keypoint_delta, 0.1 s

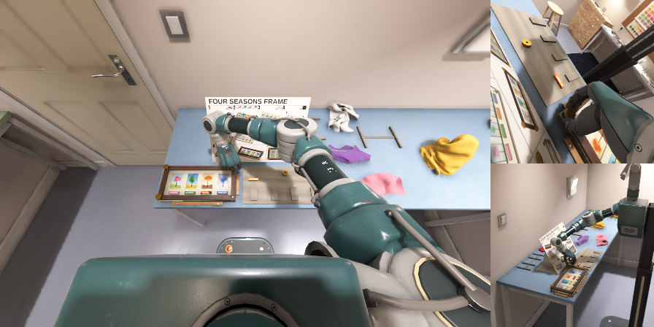R -51 662 338, -1 100 1, 48 1 -87, 18, tips 15 31 124, 24 62 125, 6 66 125, -10 43 56, -22 42 51. Base. Head 0 62. Camera 1495, 0 88 47, 100 0 0

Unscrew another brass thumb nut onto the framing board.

R500501500505501507497501494t500499500i500503500m500501500r500500500l500500500
